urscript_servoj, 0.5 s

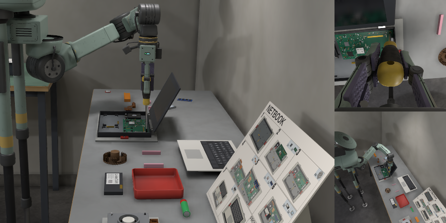R joints -36 110 69 113 -117 -100 -78, 590 -175 187, 0 -1 -100, -9 -100 1, 31. Torso joints 599. Base. Camera 486 -1881 592, 10 96 -28, 99 -9 4
servoj([-0.6348, 1.9163, 1.1983, 1.9717, -2.0380, -1.7453, -1.3554])
rq_move(190)
set_torso([0.599])
set_base([0.000, 0.000, 0.0000])

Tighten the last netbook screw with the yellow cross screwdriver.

servoj([-0.6102, 1.8554, 1.1743, 1.9672, -2.0017, -1.8064, -0.3072])
rq_move(210)
